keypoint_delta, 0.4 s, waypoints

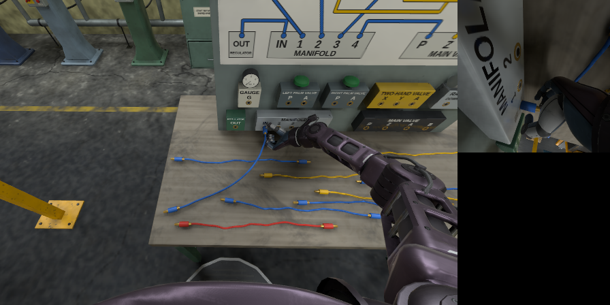R 130 576 482, -81 3 59, -5 99 -11, 19, tips 14 18 91, 14 61 91, 5 37 62, -8 34 56, -18 33 47. Base. Head 2 56. Camera 1446, 0 83 56, 100 0 0

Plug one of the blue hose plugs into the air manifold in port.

R520497486498505495499496497t500500499i500500500m500500500r500500500l500500501 B500500500
